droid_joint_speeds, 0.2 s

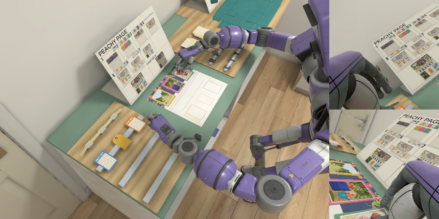R joints 69 56 -36 91 80 -36 -7, 631 -248 30, 30 34 -89, 85 33 41, 10, tips 15 29 125, 15 63 126, 6 44 75, -10 40 66. L joints 109 50 -90 81 -8 7 90, 702 143 96, 52 -43 -74, -57 47 -67, 20, tips 15 -29 124, 24 -64 125, 6 -64 125, -10 -40 66. Torso joints 363. Base. Camera 581 652 947, 8 -56 -82, -99 -15 0

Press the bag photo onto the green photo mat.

[-0.18, 0.10, 0.01, 0.23, -0.15, 0.11, 0.21, 0.90, 0.000, 0.000, 0.000, 0.000, 0.000, 0.000, 0.000, 0.000, 0.000, 0.000, 0.000, 0.000, 0.01, 0.00, 0.03, -0.36, 0.01, 0.44, -0.02, 0.80, 0.000, 0.000, 0.000, 0.000, 0.000, 0.000, 0.000, 0.000, 0.000, 0.000, 0.000, 0.000, 0.000, 0.000, 0.000, 0.00]
